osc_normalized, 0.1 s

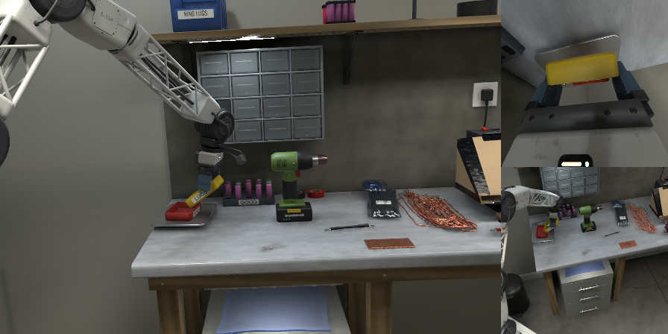R 813 214 127, -10 14 -99, -82 -58 0, 85. Camera -94 -948 504, 67 71 -22, 72 -69 -5

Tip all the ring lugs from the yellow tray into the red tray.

[-0.018, 0.022, 0.020, -0.096, -0.069, 0.001, -0.72]
